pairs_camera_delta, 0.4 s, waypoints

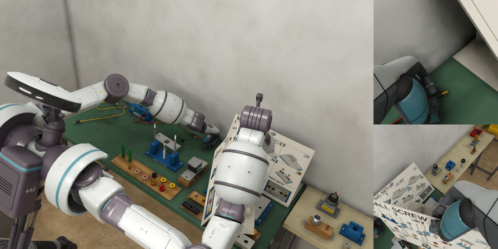R 223 74 1300, -40 21 89, 83 50 25, 0, tips 23 49 153, 30 65 153, 9 66 153. L 133 120 2002, -5 78 63, -72 40 -56, 0, tips 23 -44 131, 27 -70 134, 9 -55 79. Base. Camera 2150, 6 -77 -63

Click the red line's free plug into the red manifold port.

R: position x=+0 y=-1 z=-1 rotation rx=+0.0 ry=-0.1 rz=+0.1 thumb thumb_x=+7 thumb_y=+42 thumb_z=-22 index index_x=-1 index_y=-29 index_z=-16 middle middle_x=-2 middle_y=-17 middle_z=-10 | L: position x=-56 y=-42 z=-20 rotation rx=-0.2 ry=-1.0 rz=-0.4 thumb thumb_x=+5 thumb_y=-20 thumb_z=-11 index index_x=+4 index_y=+19 index_z=-12 middle middle_x=+0 middle_y=+0 middle_z=+0 | base forward=+0 left=+0 turn_left=+0.0
